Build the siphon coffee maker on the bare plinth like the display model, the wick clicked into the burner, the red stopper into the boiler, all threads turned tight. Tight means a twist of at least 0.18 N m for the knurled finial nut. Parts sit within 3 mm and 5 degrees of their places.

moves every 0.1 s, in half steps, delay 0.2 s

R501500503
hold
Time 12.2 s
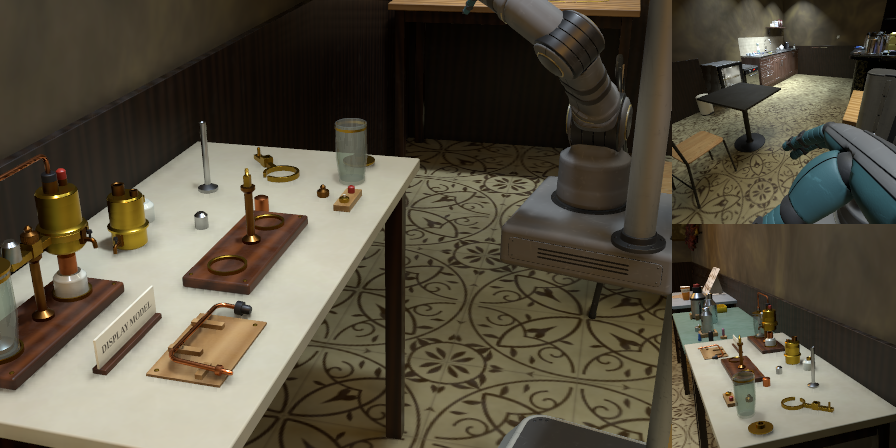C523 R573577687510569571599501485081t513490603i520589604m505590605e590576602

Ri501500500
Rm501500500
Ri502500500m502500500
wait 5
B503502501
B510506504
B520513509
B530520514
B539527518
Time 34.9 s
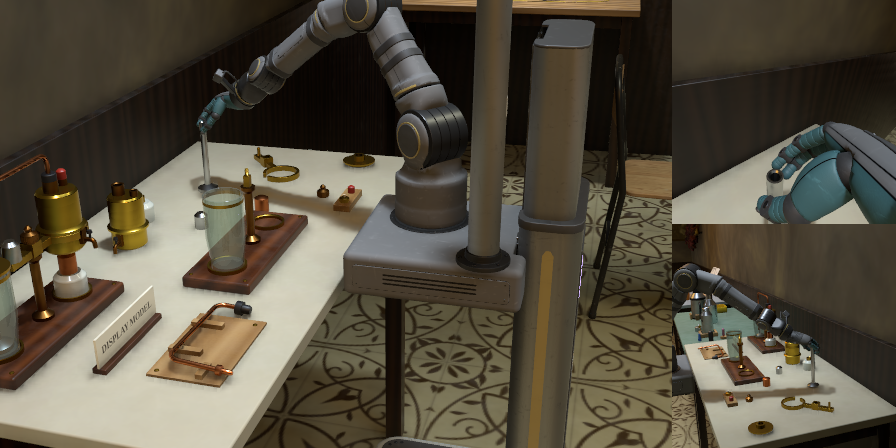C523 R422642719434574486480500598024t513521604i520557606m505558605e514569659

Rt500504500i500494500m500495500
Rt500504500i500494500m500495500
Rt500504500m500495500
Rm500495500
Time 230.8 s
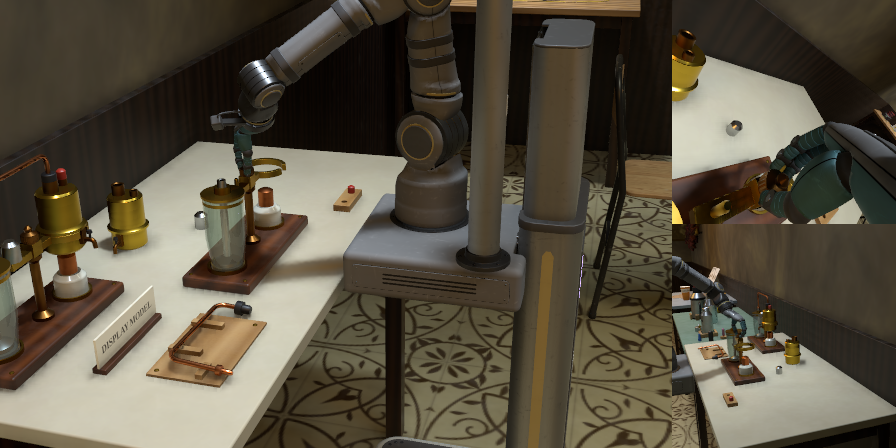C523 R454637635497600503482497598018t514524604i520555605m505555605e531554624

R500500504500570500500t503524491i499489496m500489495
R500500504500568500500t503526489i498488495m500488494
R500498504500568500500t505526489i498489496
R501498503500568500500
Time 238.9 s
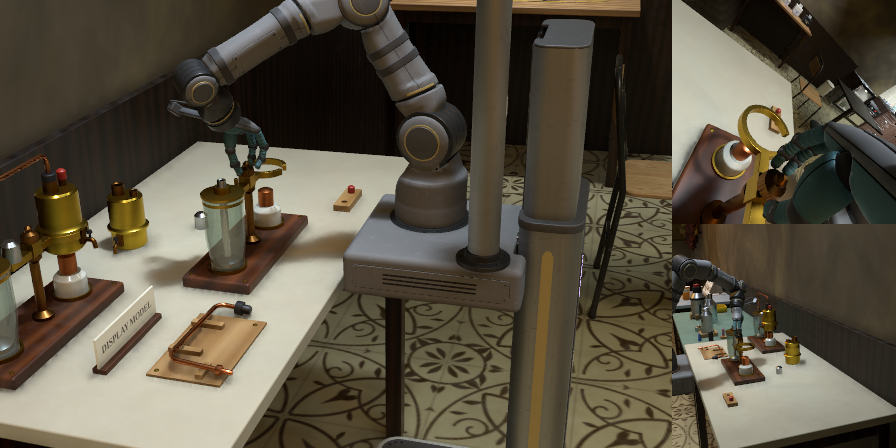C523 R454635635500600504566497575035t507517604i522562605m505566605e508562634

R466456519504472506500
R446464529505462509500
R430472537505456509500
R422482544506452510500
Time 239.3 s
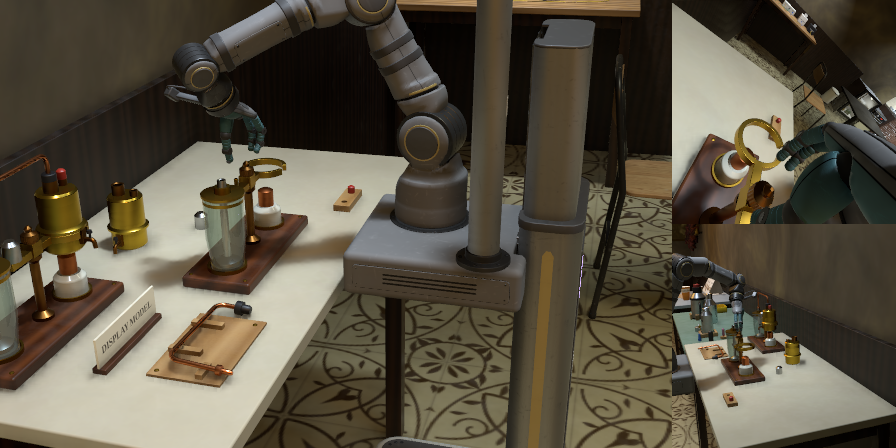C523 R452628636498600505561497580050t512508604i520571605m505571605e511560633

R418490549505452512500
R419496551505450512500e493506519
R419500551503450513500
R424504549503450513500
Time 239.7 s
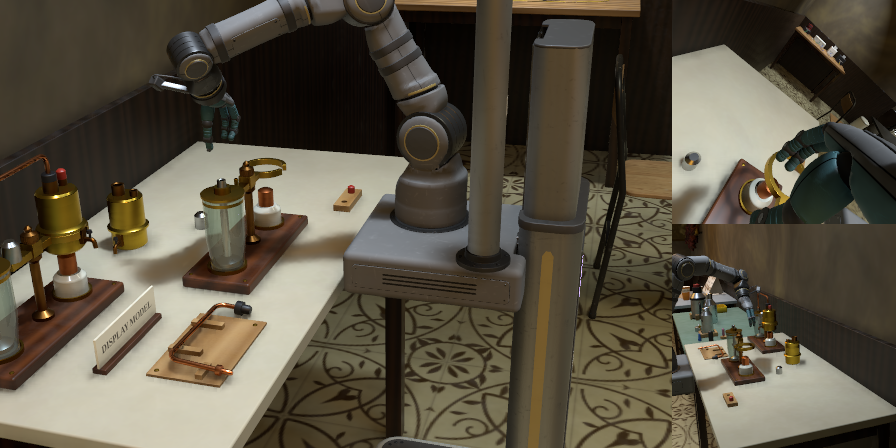C523 R440625642491599507539497592050t512508605i520571605m505570605e510561634

R427508549500450513500
R433512549500450513500
R438516549500450513500
R445518549500450513500
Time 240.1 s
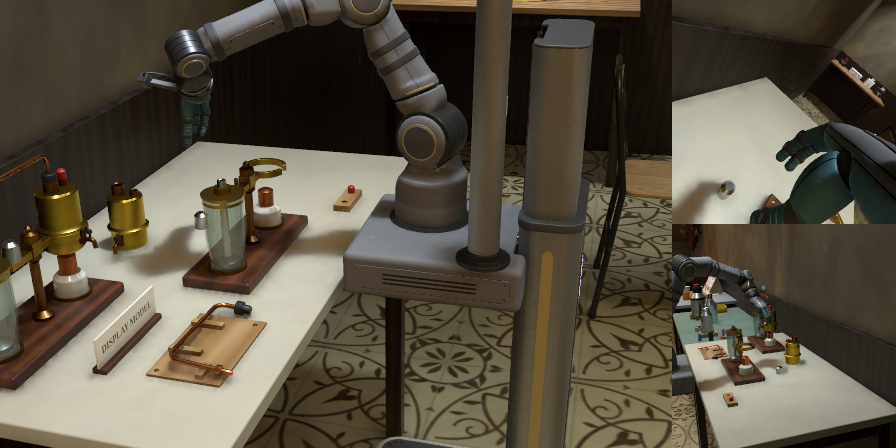C523 R426625651483598504510498599050t512508605i520571605m505570605e509562638

R448520546497452514500
R455522545496452513500
R458524544496452513500
R465526543496450513500
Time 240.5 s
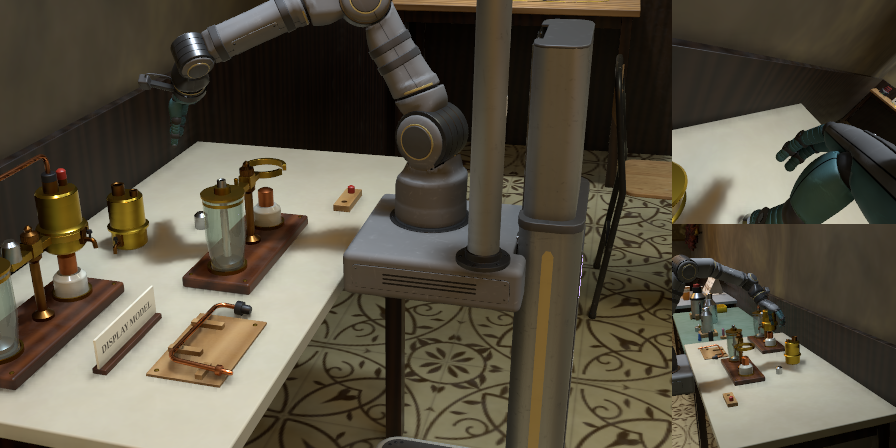C523 R418628657476597499486498599050t512508605i520571605m505570605e510562640

R472528539494450513500
R479530539494450513500e514510545
R484530537493452510500
R489532535493452510500
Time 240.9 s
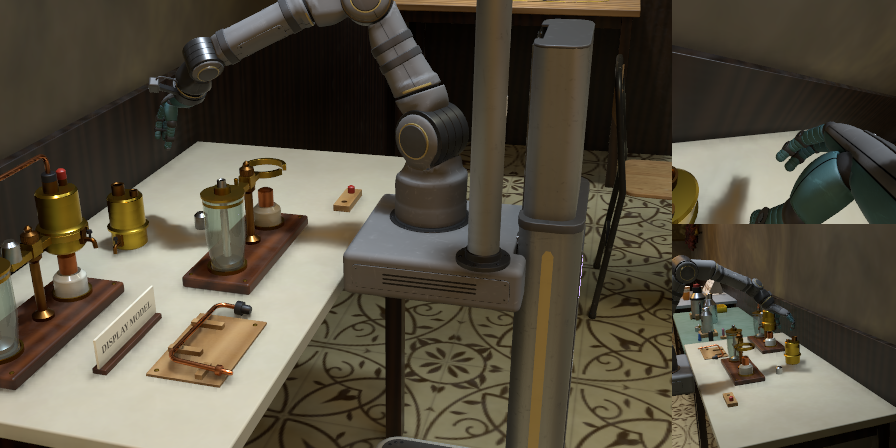C523 R411632663471595489461498592050t512508605i520571605m505570605e512563644

R493534532491452509500
R499536529490450511500
R506538528488450510500
R512538526489452508500
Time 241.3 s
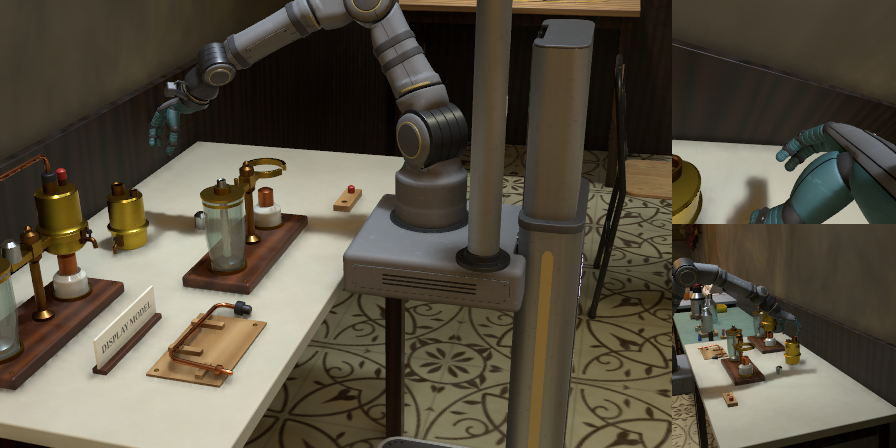C523 R409637668471593478438499578050t512508605i520571605m505570605e513565653

R517540524489452508500
R522542522489452508500
R529544519489450508500
R534546517488450505500
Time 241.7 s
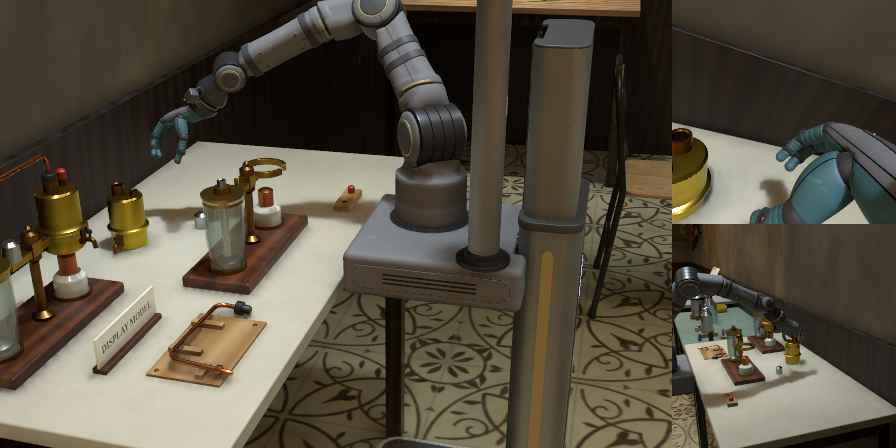C523 R410643672475590465419500559050t512508605i520571605m505570605e518574668

R539548512488450505500
R543554508487450505500e534634562
R545558504487450505500e529628546
R543562499487452503500e516614530
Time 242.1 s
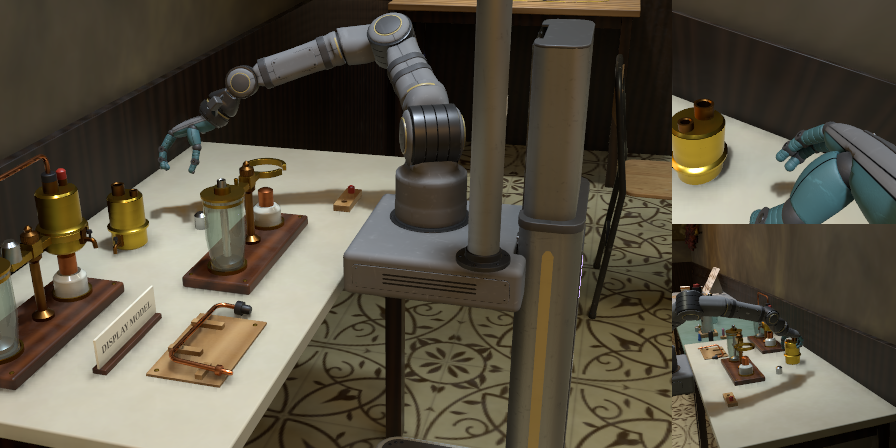C523 R416651674484587453405500532050t512508605i520571605m505570605e527597686

R538562496490456502500e507596517
R528556494491464500500
R519548494494474499500
R510532494496482500500
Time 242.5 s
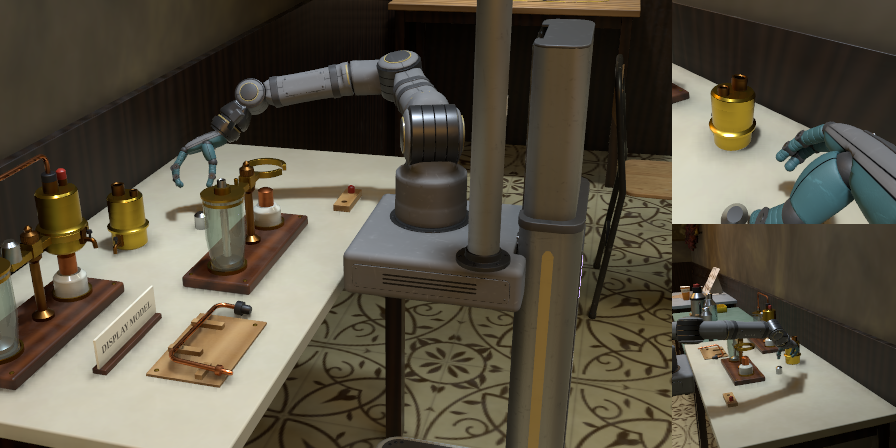C523 R423660674495583445400499507050t512508605i520571605m505570605e529614690

R504518497
hold
hold
hold
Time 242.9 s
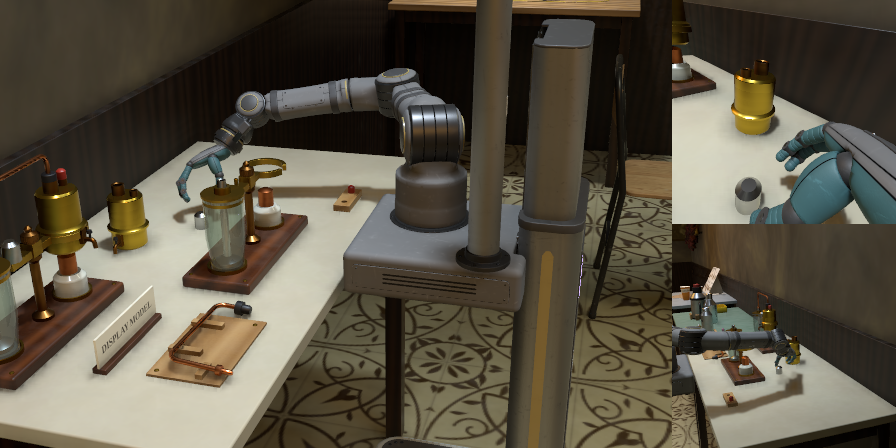C523 R425666673501582442400499497050t512508605i520571605m505570605e527619690

R498512490501500498500
R499524479
R499536470
R500538469501502498500
R499536470
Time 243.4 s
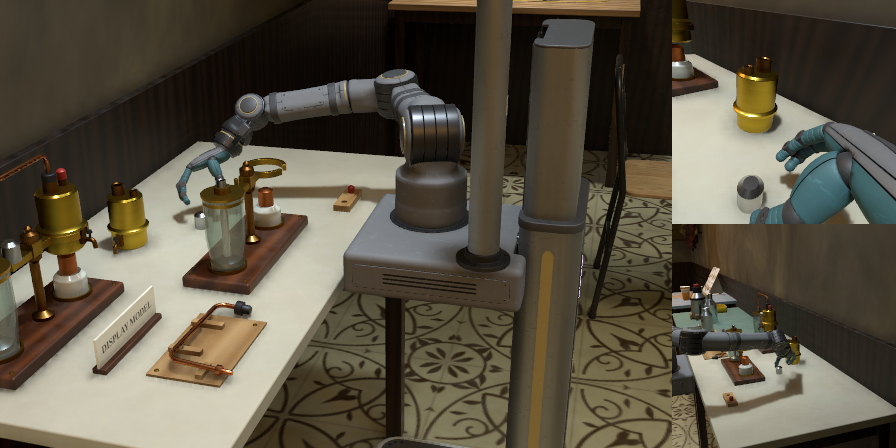C523 R425667672502582443400500497050t512508605i520571605m505570605e527619690

R499532475
hold
R500510491
hold
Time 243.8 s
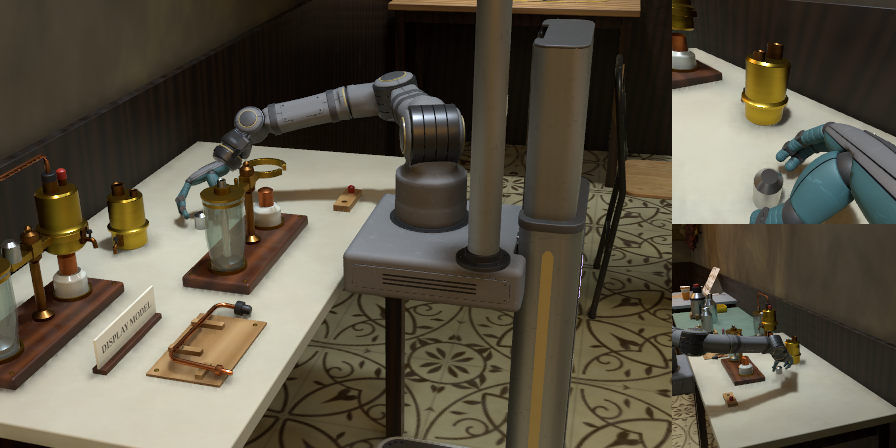C523 R425674667502582443400501498050t512508605i520571605m505570605e527620690

hold
R500500500
hold
Rt501506500i500494500m500495500
Rt501512500i500488500m500489500
Rt500512500i500488500m500488500
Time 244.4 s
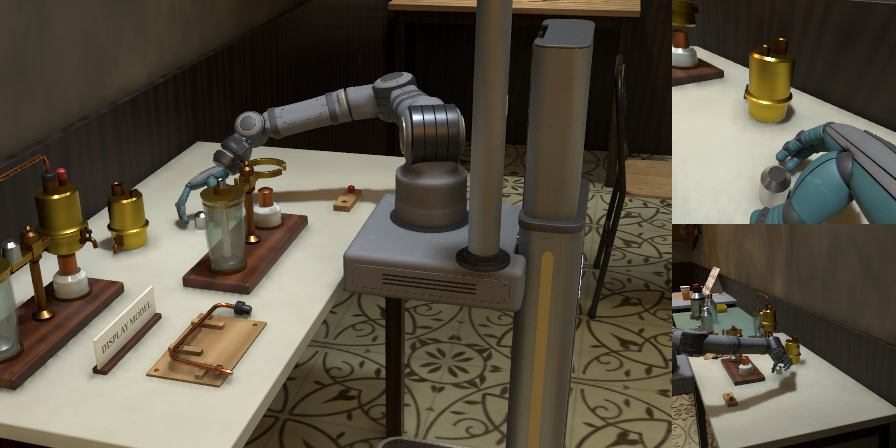C523 R425674666502582443400501498050t512508605i520571605m505570605e527620690

Rt500511500i500488500m500489500
Rt500509500i500495500m500496500
Rt500503500i500495500m500496500
Rt500502499i499498500m500499500
